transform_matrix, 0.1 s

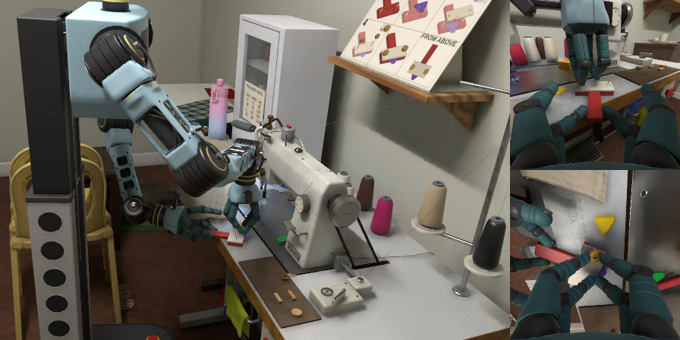R 385 -52 33, 0 -4 -100, 99 15 0, 11, tips 19 -13 131, 19 14 130, -19 6 130, -19 -6 130. L 303 -43 25, 95 -29 -8, -30 -96 0, 112, tips 19 70 129, 19 -59 132, -19 -18 131, -19 18 131. Base. Camera 178 -1288 738, 17 90 -39, 99 -15 8
right matrix: -0.145 0.989 0.004 0.385 0.988 0.145 -0.043 -0.052 -0.043 -0.003 -0.999 0.033; gripper: 0.011; thumb: 0.019 -0.013 0.131; index: 0.019 0.014 0.130; middle: -0.019 0.006 0.130; ring: -0.019 -0.006 0.130
left matrix: 0.079 -0.295 0.952 0.303 -0.026 -0.955 -0.294 -0.043 0.997 -0.001 -0.083 0.025; gripper: 0.112; thumb: 0.019 0.070 0.129; index: 0.019 -0.059 0.132; middle: -0.019 -0.018 0.131; ring: -0.019 0.018 0.131
base: 0.000 0.000 0.000

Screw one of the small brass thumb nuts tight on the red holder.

right matrix: 0.463 0.886 -0.026 0.374 0.885 -0.464 -0.045 -0.050 -0.052 -0.003 -0.999 0.032; gripper: 0.000; thumb: 0.019 -0.008 0.129; index: 0.019 0.007 0.128; middle: -0.019 0.000 0.128; ring: -0.019 0.000 0.127
left matrix: 0.079 -0.296 0.952 0.302 -0.026 -0.955 -0.295 -0.043 0.997 -0.001 -0.083 0.025; gripper: 0.111; index: 0.019 -0.058 0.132; middle: -0.019 -0.004 0.126; ring: -0.019 0.004 0.126
